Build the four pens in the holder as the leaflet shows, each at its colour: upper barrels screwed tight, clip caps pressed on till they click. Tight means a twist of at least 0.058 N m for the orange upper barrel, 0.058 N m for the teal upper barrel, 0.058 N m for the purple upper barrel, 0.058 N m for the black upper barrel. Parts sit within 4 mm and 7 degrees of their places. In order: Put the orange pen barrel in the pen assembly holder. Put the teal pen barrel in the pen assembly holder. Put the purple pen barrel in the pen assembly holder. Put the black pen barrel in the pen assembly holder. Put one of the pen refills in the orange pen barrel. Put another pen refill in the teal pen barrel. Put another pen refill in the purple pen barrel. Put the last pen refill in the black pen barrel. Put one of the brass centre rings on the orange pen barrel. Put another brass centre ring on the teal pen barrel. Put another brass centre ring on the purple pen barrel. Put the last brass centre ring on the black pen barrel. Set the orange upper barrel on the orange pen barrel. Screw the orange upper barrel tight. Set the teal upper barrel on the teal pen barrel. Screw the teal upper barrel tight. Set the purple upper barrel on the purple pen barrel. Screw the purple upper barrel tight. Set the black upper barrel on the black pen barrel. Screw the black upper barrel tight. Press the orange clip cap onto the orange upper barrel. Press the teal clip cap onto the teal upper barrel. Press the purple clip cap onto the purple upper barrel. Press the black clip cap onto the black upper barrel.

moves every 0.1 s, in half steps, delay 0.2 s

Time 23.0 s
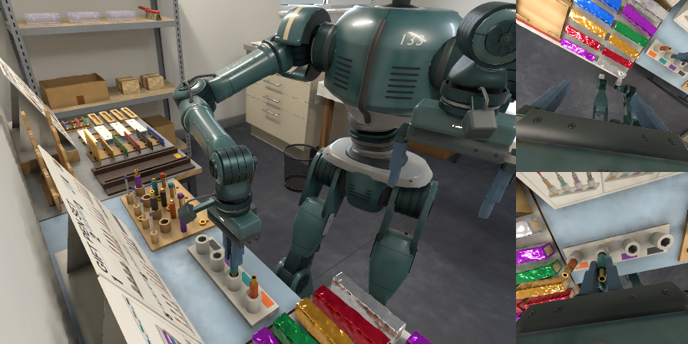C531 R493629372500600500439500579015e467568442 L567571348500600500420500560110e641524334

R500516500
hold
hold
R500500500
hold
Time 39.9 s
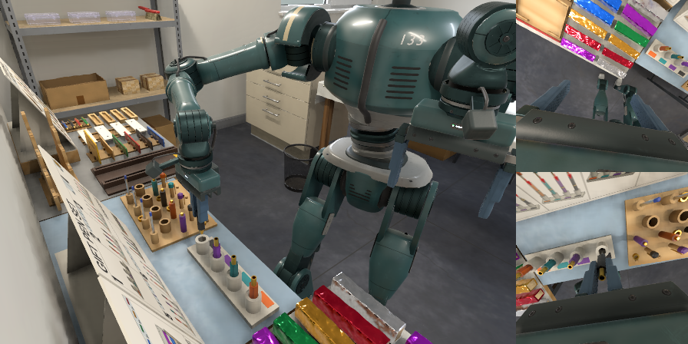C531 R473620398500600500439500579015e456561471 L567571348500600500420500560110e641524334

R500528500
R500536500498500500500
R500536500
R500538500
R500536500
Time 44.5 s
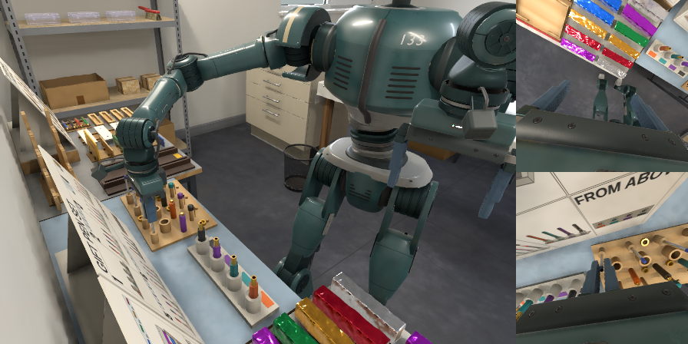C531 R442628406500600500443500582005e455560479 L567571348500600500420500560110e641524334

hold
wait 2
R500480500
R502456498
R510432491
R523420482
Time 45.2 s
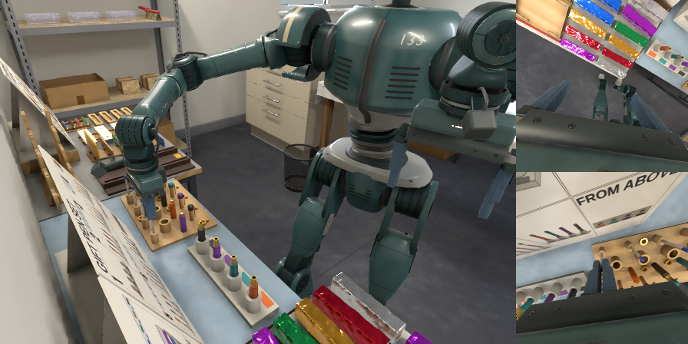C531 R442623406500600500443500582004e455558479 L567571348500600500420500560110e641524334

R544430465500498500500
R563448450
R572464443502498500500
R577470438
R579478438500498500500e507494432
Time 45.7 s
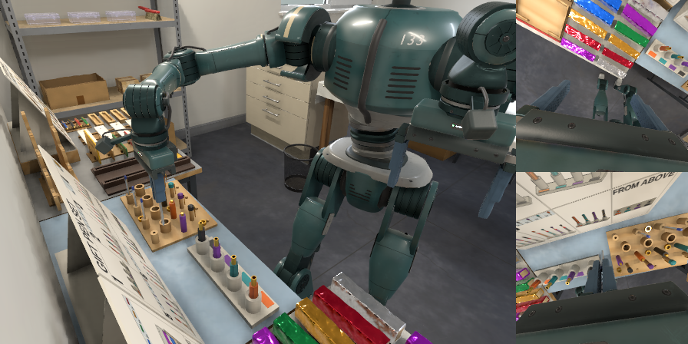C531 R455607396499600500442500581004e454555471 L567571348500600500420500560110e641524334

R579480438
R580482436500498498500
R579484438500498498500
R577484438498498500500
R579484438
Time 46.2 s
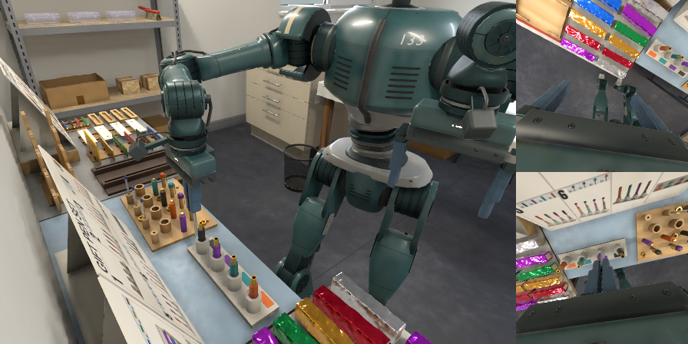C531 R477601379500600501440500580004e458554451 L567571348500600500420500560110e641524334

R577488438500498500500
R575492439
R565498450
R551504460498498500500
R533512473
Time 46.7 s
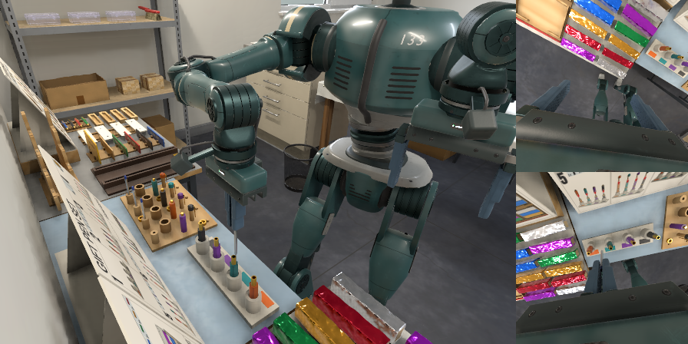C531 R498599363500600501439499580004e469553431 L567571348500600500420500560110e641524334

R519516485
R509514493
R502508498
R500504500
hold
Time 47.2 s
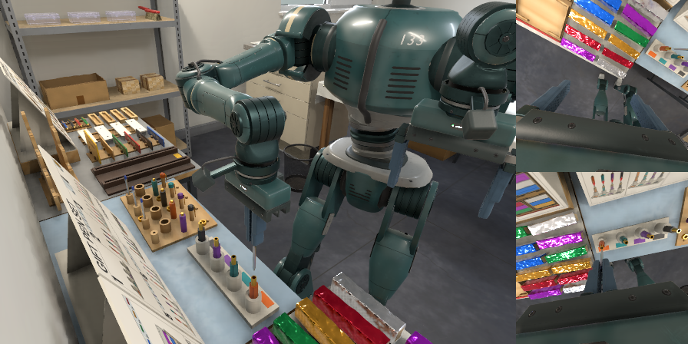C531 R503602359500600500439500579004e472554427 L567571348500600500420500560110e641524334

hold
R500512500
R500524500
R500530500
R500532498
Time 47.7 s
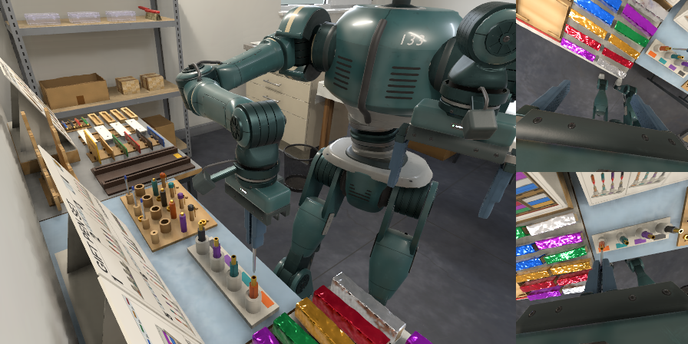C531 R503604359500600500439500579004e473556427 L567571348500600500420500560110e641524334

R500544500
R498556500
R498558502
R500552500
R500538500
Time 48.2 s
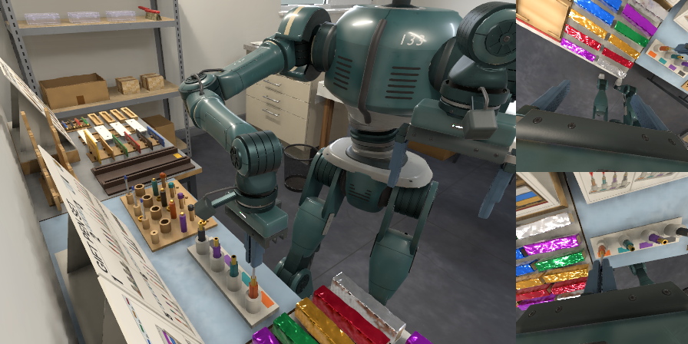C531 R503617359500600500439500579004e474561428 L567571348500600500420500560110e641524334

R502522500
R500508500
R500502500
hold
hold
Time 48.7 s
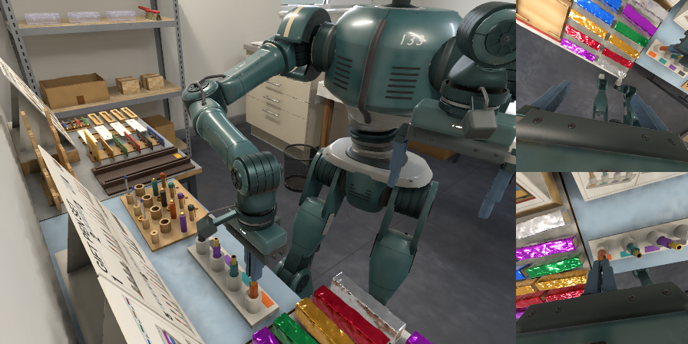C531 R503623359500600500439500579004e475564428 L567571348500600500420500560110e641524334

R500500500500500500514
R500500500500500500512
hold
hold
hold
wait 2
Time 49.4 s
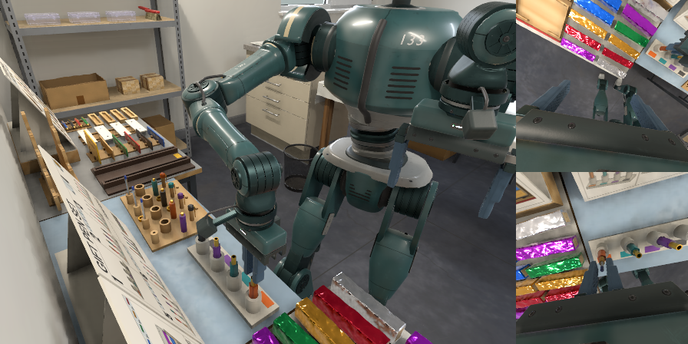C531 R503623359500600500439500579016e475564428 L567571348500600500420500560110e641524334

R500478500
R498456502500500500504
R486436512
R469430527500502500500
R448446546e460482548
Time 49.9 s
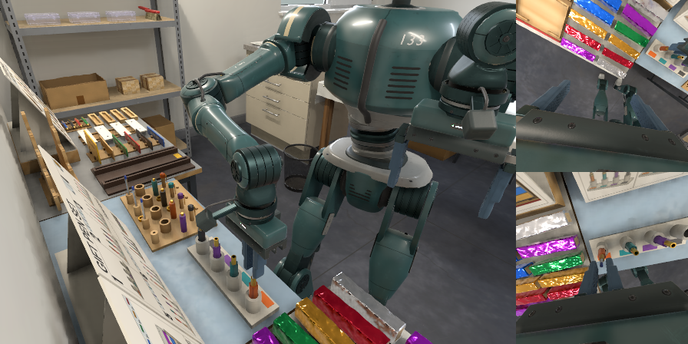C531 R503617360500600500439500579020e472560429 L567571348500600500420500560110e641524334

R431472562502502500500
R421494570
R421504570
R424508568500502500500
R422510568
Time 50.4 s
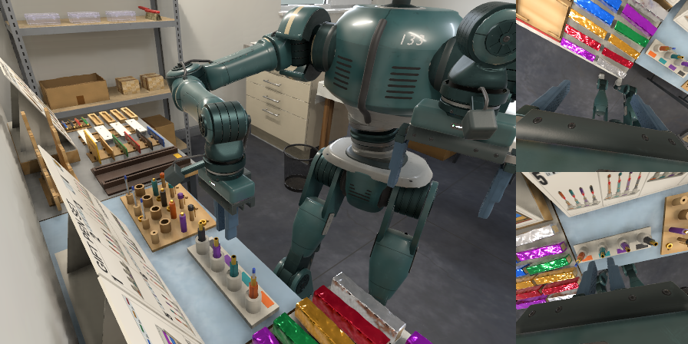C531 R485607374499600500440500580020e461557447 L567571348500600500420500560110e641524334

R422512568
R421512570502502500500
R421510570
R422510568
R422512568500502500500
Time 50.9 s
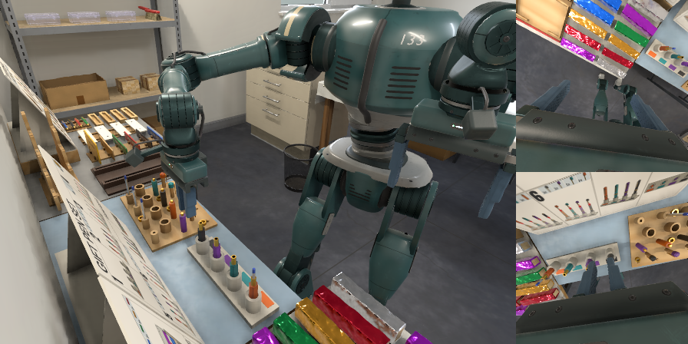C531 R464610393499600500441500581020e454555469 L567571348500600500420500560110e641524334

R422514568
R424516566500502500500
R429518563
R441520553
R452522543
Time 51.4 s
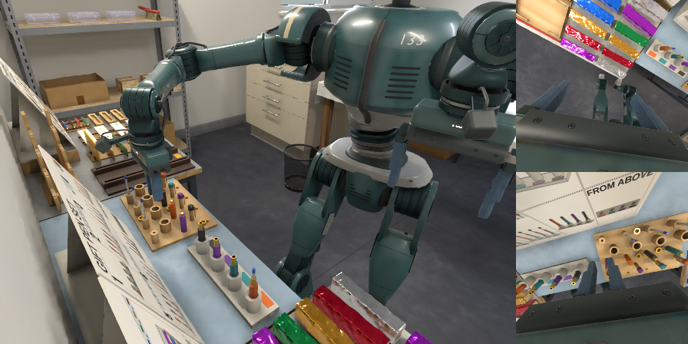C531 R443613411500600500442500582020e454553486 L567571348500600500420500560110e641524334

R469524527
R481522517
R493516507
R498510502
hold
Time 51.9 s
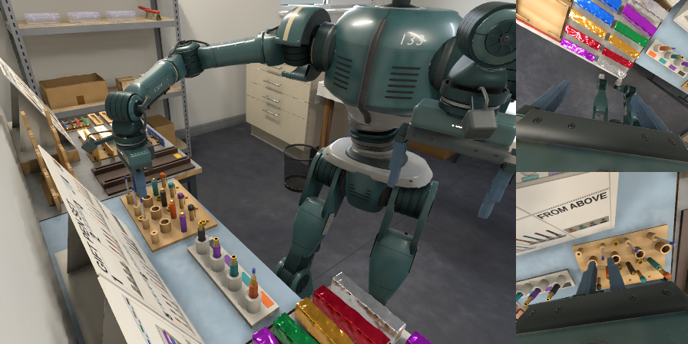C531 R433619420500600500442500582020e455554491 L567571348500600500420500560110e641524334

hold
hold
R502520498
R502538498
R500538500
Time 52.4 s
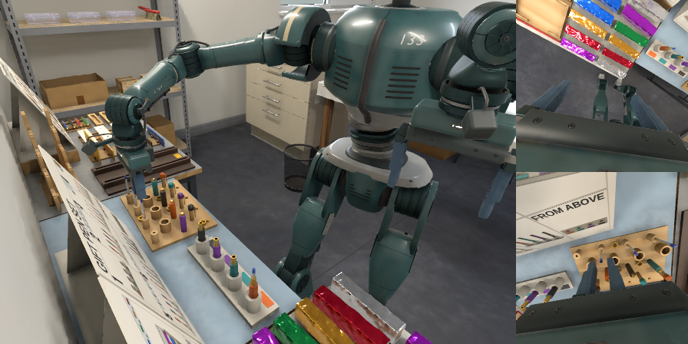C531 R433622420500600500442500582020e455554490 L567570348500600500420500560110e641524334

R498524500
R500512502
hold
R500500500
R500500500500500500480
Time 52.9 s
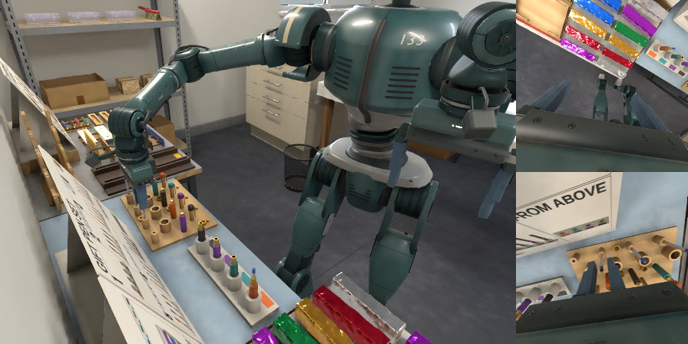C531 R433628420500600500442500582020e455556489 L567571348500600500420500560110e641524334

hold
hold
hold
hold
hold
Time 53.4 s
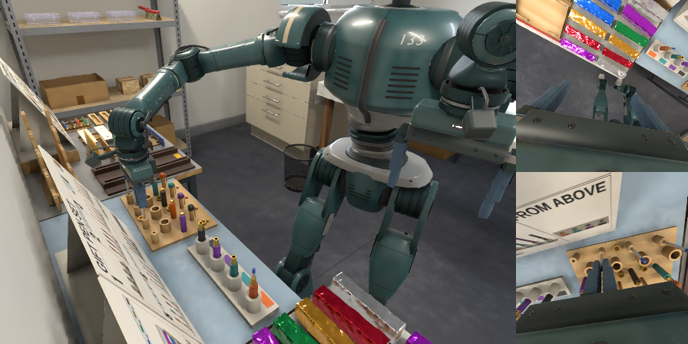C531 R433628420500600500442500582004e455556489 L567571348500600500420500560110e641524334

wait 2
R500480500
R502456498
R510432491
R521422481
R542430464
R563448450502498498500
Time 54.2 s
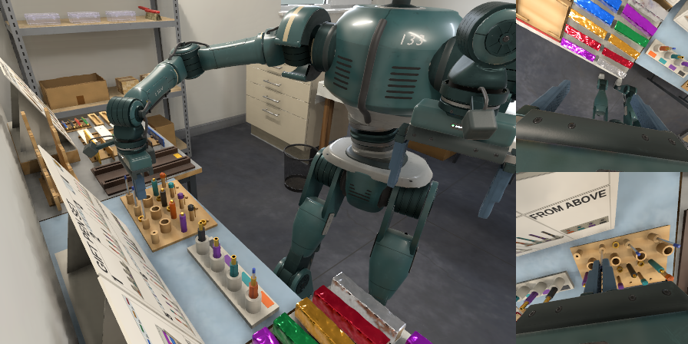C531 R434617419499600500442500582004e455553490 L567571348500600500420500560110e641524334

R573462441
R577470438500498500500
R577478438
R577482438
R577484438500498500500e503500434
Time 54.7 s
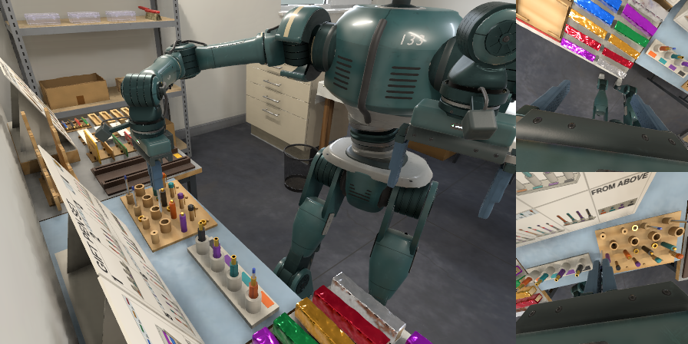C531 R453604404499600500441499581004e454553477 L567571348500600500420500560110e641524334

R580484436e506498428
R578484436498498498500
R580484436
R577486438500498500500
R572492443
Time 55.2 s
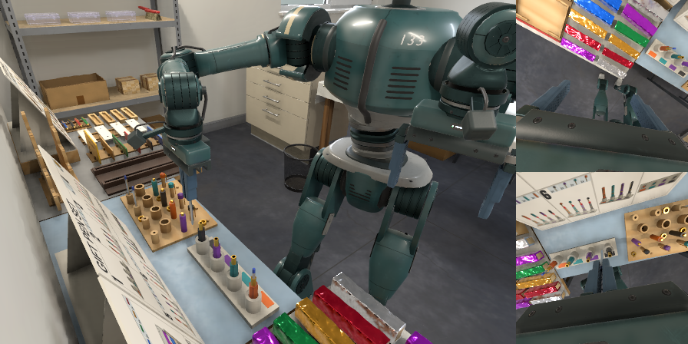C531 R474600387500600500440500580004e456553457 L567571348500600500420500560110e641524334

R563498450498498500500
R549504460
R533512473
R521516483
R510514491
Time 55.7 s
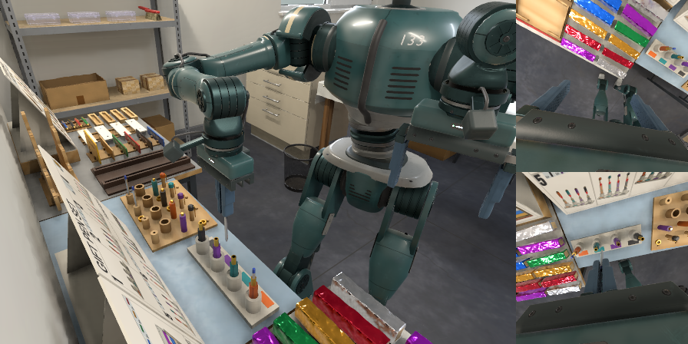C531 R491599374500600500439500579004e463554442 L567571348500600500420500560110e641524334

R502510498
hold
hold
hold
R498512500
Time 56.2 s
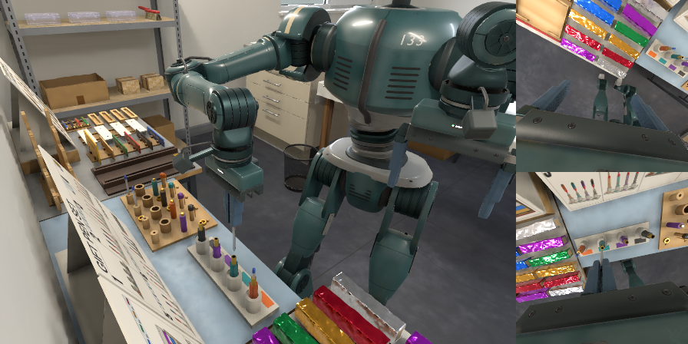C531 R493602372500600499439500579004e463555441 L567571348500600500420500560110e641524334

R498524500
R498530500
R500532500
R500544500
R500556500
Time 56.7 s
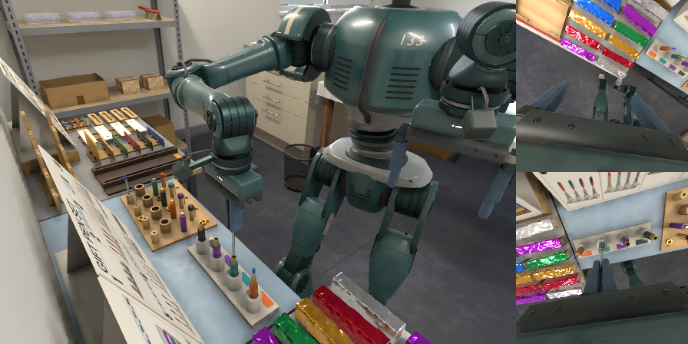C531 R493607372500600500439500579004e464558441 L567571348500600500420500560110e641524334

R500558500
R500552500
R500536500500500502500
R500522500
R500510500
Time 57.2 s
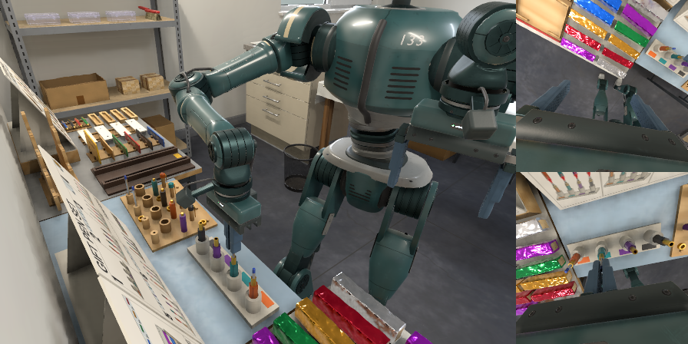C531 R493621372500600500439500579004e465564442 L567571348500600500420500560110e641524334

hold
hold
R500500500500500500514
R500500500500500500512
hold
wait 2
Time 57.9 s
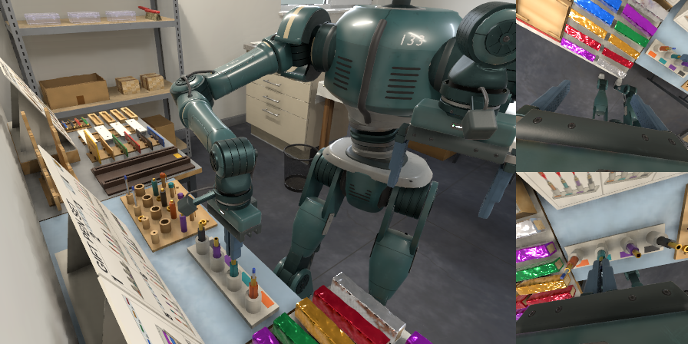C531 R493623372499600500439500579004e465564442 L567571348500600500420500560110e641524334

hold
hold
hold
hold
R500478500
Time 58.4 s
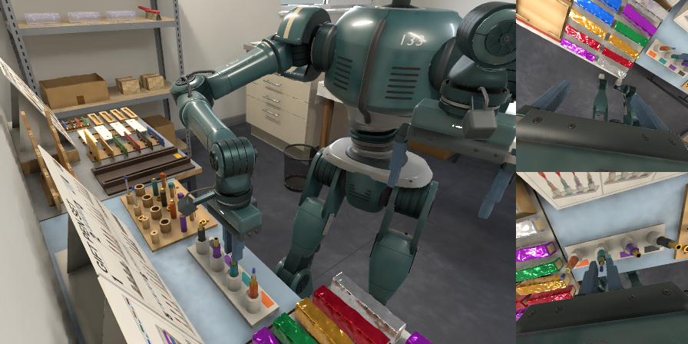C531 R493623372499600500439500579016e465564442 L567571348500600500420500560110e641524334

R498456502500500500504
R486436512
R471430526
R448446546500502500500
R431474562
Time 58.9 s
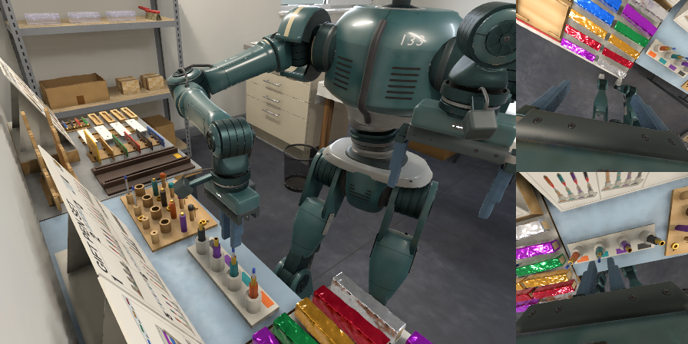C531 R490610375499600499439500579020e462558445 L567571348500600500420500560110e641524334

R424492568500502498500
R421502570
R423508570
R424510568502502500500
R424512568
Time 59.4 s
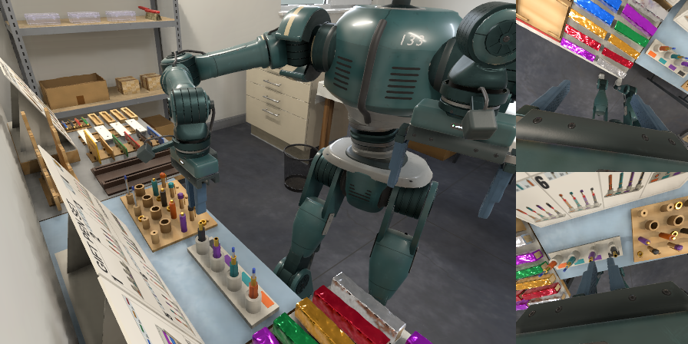C531 R469608393500600499440501580020e455555467 L567571348500600500420500560110e641524334

R422512568
R421512570
R423512570500502500500
R424512568
R422512568502502500500
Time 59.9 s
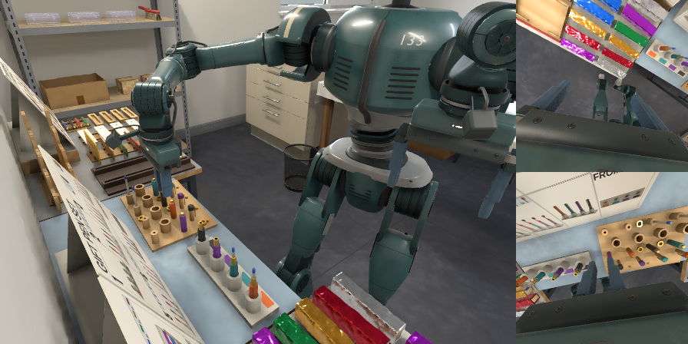C531 R448611412500600500441500581020e454552486 L567571348500600500420500560110e641524334

R424514568
R428518565500502500500
R441522553
R452524543
R469522527
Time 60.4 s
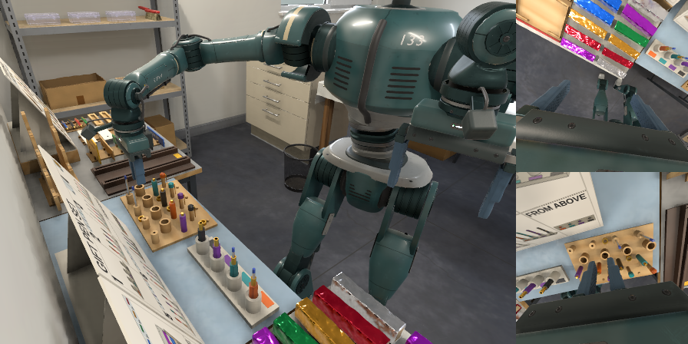C531 R428615429500600500442500582020e456550498 L567570348500600500420500560110e641524334

R483522517
R493516507
R498510502
hold
hold
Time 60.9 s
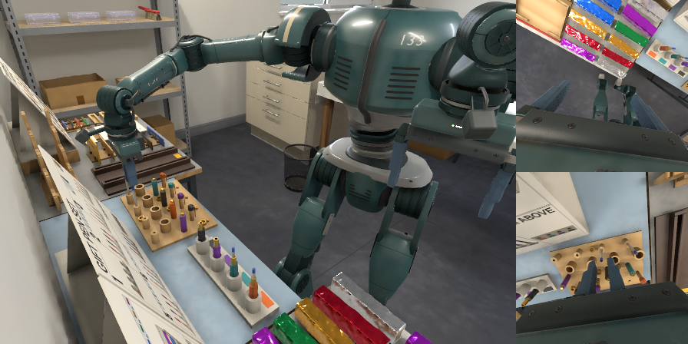C531 R423620433500600500442500582020e456551499 L567571348500600500420500560110e641524334

hold
R500520498
R500538498
R500538500
R498524500
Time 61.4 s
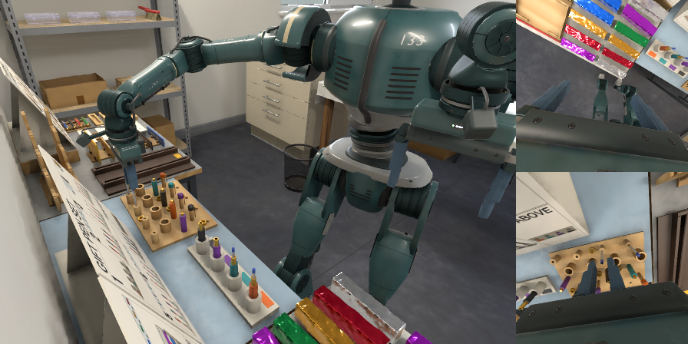C531 R424624433500600500442500582020e456552498 L567571348500600500420500560110e641524334

R500512500
hold
hold
R500500500500500500480
hold
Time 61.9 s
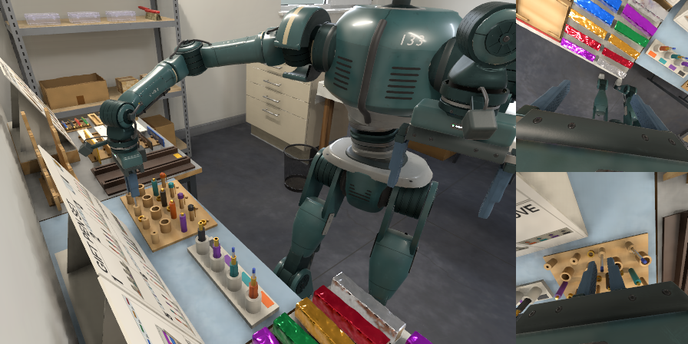C531 R423628433500600500442500582020e456554497 L567571348500600500420500560110e641524334

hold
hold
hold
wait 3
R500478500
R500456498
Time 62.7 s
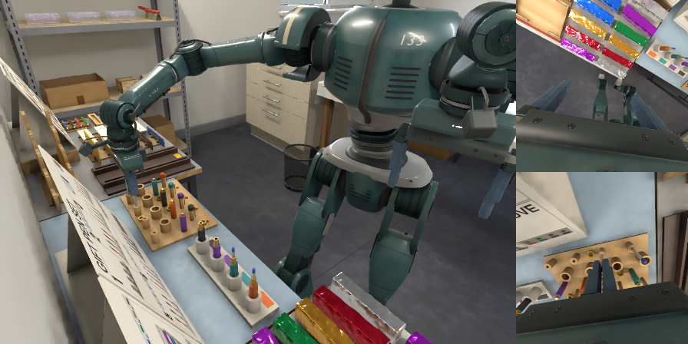C531 R423628433500600500442500582004e456554497 L567571348500600500420500560110e641524334

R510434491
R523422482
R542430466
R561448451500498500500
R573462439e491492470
